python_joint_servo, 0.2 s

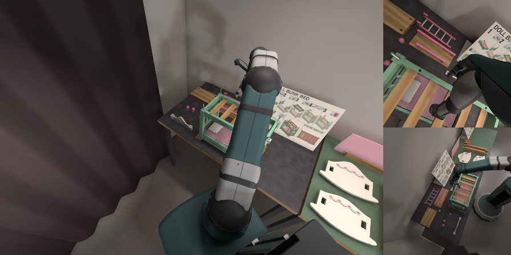R joints 45 45 64 65 30, 516 -419 330, -9 52 -85, 25 -82 -52, 47, tips 16 3 123, 16 86 121, 6 44 75. Torso joints 727. Base. Camera 9 138 895, 57 -29 -77, -45 -89 0
arm.servo_j([0.791, 0.787, 1.109, 1.135, 0.524])
arm.gripper.move(0.047)
arm.move_thumb(0.016, 0.003, 0.123)
arm.move_index(0.016, 0.086, 0.121)
arm.move_middle(0.006, 0.044, 0.075)
torso.move(0.727)
base.move(0.000, 0.000, 0.000)

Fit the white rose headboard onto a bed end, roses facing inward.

arm.servo_j([0.700, 0.721, 1.181, 1.107, 0.810])
arm.gripper.move(0.032)
arm.move_thumb(0.016, 0.014, 0.110)
arm.move_index(0.017, 0.075, 0.108)
